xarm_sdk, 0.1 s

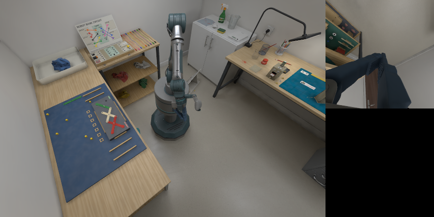R 427 -144 960, 47 -1 -88, 63 71 33, 0. Base. Camera 781 -469 1778, -51 24 -83, 46 89 -2
arm.set_servo_cartesian([427.1, -144.4, 959.9, 159.4, 19.8, 131.2])
arm.set_gripper_position(0)
base.move(0.0, 0.0, 0.0)

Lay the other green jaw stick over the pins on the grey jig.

arm.set_servo_cartesian([427.3, -143.8, 959.9, 159.5, 19.8, 131.2])
base.move(13.4, -10.8, -6.9)
